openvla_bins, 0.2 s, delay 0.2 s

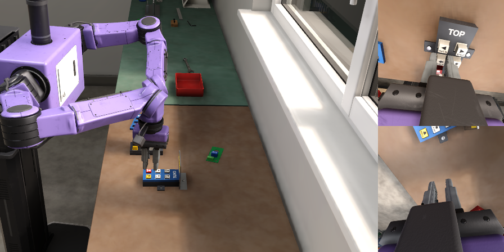R -111 111 1371, -4 86 50, 99 10 -8, 20. L -160 51 1683, -22 85 48, 5 50 -86, 20. Base. Camera 931, 5 -86 -50

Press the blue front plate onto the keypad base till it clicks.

128 128 128 128 128 128 54 125 103 140 131 91 100 54 128 128 128
